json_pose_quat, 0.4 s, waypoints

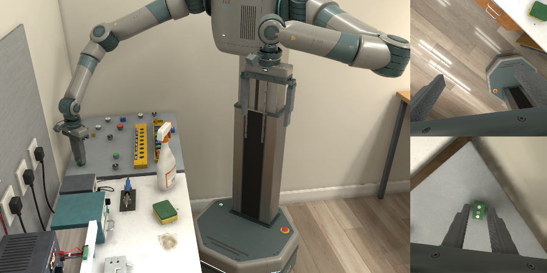R 556 -554 31, -1 0 -100, -6 -100 0, 33. L 501 304 443, 0 0 -100, 0 -100 0, 128. Base. Camera 1478 745 948, -73 -49 -48, -55 83 -1
{"right": {"position": [0.556, -0.554, 0.031], "rotation": [0.002, -1.000, 0.030, 0.003], "gripper": 0.033}, "left": {"position": [0.501, 0.304, 0.443], "rotation": [0.000, 1.000, 0.000, -0.001], "gripper": 0.128}, "base": [0.000, 0.000, 0.000]}

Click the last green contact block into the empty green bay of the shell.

{"right": {"position": [0.556, -0.554, 0.022], "rotation": [0.001, -1.000, 0.031, 0.001]}}
